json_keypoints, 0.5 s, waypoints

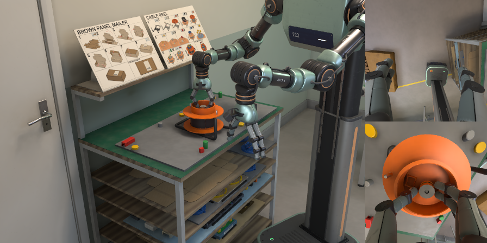R 378 -408 137, 0 0 -100, -66 75 0, 34, tips 0 -26 145, 12 25 147, -12 25 146. L 657 236 269, 0 0 -100, 0 -100 0, 126, tips 0 75 145, 12 -74 147, -12 -74 147. Base. Camera 1404 1114 853, -47 -79 -40, -85 53 -4
{"right": {"points": [377.9, -409.0, 257.3, 395.6, -428.7, 137.2, 360.0, -388.2, 137.4], "thumb": [0.0, -26.0, 145.5], "index": [11.5, 25.0, 146.6], "middle": [-11.5, 24.9, 146.3]}, "left": {"points": [656.9, 236.0, 389.3, 656.7, 163.2, 269.1, 656.6, 309.3, 269.4], "thumb": [0.0, 75.1, 145.4], "index": [11.5, -74.1, 146.5], "middle": [-11.5, -74.1, 146.5]}, "base": [0.0, 0.0, 0.000]}

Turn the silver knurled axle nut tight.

{"right": {"points": [378.3, -409.4, 258.0, 388.4, -418.2, 137.9, 367.3, -399.5, 138.1], "thumb": [0.0, -10.3, 141.1], "index": [11.5, 12.2, 143.8], "middle": [-11.5, 13.2, 143.7]}, "left": {"points": [656.9, 236.2, 389.2, 656.8, 163.3, 269.1, 656.7, 309.4, 269.2]}}
